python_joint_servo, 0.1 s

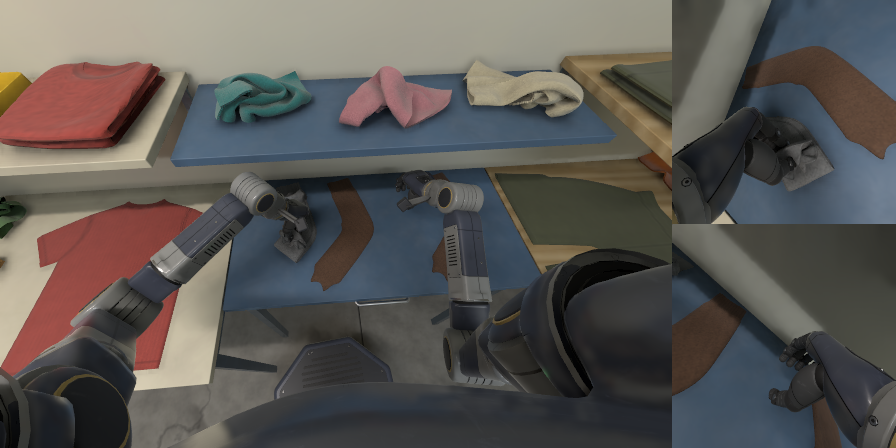R joints 65 13 -51 100 24 -61 -17, 519 -292 873, 20 2 -98, 98 7 20, 45, tips 15 17 125, 21 77 126, 4 77 125, -13 77 121, -28 79 109. L joints 30 46 -78 89 43 -75 5, 462 41 850, -17 18 -97, -67 70 25, 1, tips 16 -28 123, 21 -45 124, 4 -43 123, -13 -47 121, -27 -85 110. Torso joints 617. Base. Head -10 58. Camera 101 -12 1463, 52 -9 -85, -17 -99 0
right.servo_j([1.126, 0.232, -0.887, 1.741, 0.419, -1.059, -0.290])
right.gripper.move(0.045)
right.move_thumb(0.015, 0.017, 0.125)
right.move_index(0.021, 0.077, 0.126)
right.move_middle(0.004, 0.077, 0.125)
right.move_ring(-0.013, 0.077, 0.121)
right.move_little(-0.028, 0.079, 0.109)
left.servo_j([0.518, 0.800, -1.358, 1.550, 0.751, -1.311, 0.089])
left.gripper.move(0.001)
left.move_thumb(0.016, -0.028, 0.123)
left.move_index(0.021, -0.045, 0.124)
left.move_middle(0.004, -0.043, 0.123)
left.move_ring(-0.013, -0.047, 0.121)
left.move_little(-0.027, -0.085, 0.110)
torso.move(0.617)
base.move(0.000, 0.000, 0.000)
head.move(-0.173, 1.014)

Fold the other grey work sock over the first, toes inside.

right.move_thumb(0.015, 0.017, 0.124)
right.move_ring(-0.012, 0.077, 0.121)
left.servo_j([0.434, 0.831, -1.336, 1.458, 0.775, -1.323, 0.094])
left.gripper.move(0.000)
left.move_thumb(0.019, -0.063, 0.108)
left.move_index(0.018, -0.026, 0.114)
left.move_middle(0.005, -0.036, 0.119)
